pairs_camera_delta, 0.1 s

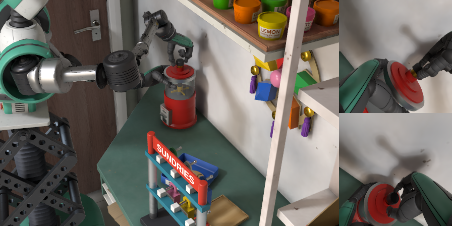R 39 -193 1819, 1 82 57, 87 -29 40, 23, tips 15 20 124, 15 73 126, 6 43 73, -10 41 64, -22 39 58. L 33 -132 1865, 96 27 -12, -25 56 -79, 96, tips 14 14 122, 20 -112 120, 3 -110 125, -13 -109 121, -29 -104 102. Base. Camera 1147, 0 -82 -57

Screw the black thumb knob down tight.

R: position x=+1 y=+0 z=+0 rotation rx=+0.5 ry=-12.0 rz=-8.9 grip=+1 thumb thumb_x=+0 thumb_y=+0 thumb_z=+0 index index_x=+1 index_y=+0 index_z=+0 middle middle_x=+0 middle_y=+0 middle_z=+1 ring ring_x=+0 ring_y=+0 ring_z=+1 little little_x=+0 little_y=+0 little_z=+1 | L: position x=-1 y=-1 z=+0 rotation rx=-0.6 ry=-0.1 rz=+0.2 grip=-1 thumb thumb_x=+3 thumb_y=-25 thumb_z=+4 index index_x=+0 index_y=+6 index_z=+2 middle middle_x=+1 middle_y=+16 middle_z=+2 ring ring_x=+1 ring_y=+9 ring_z=+2 little little_x=+0 little_y=+2 little_z=+1 | base forward=+0 left=+0 turn_left=+0.0
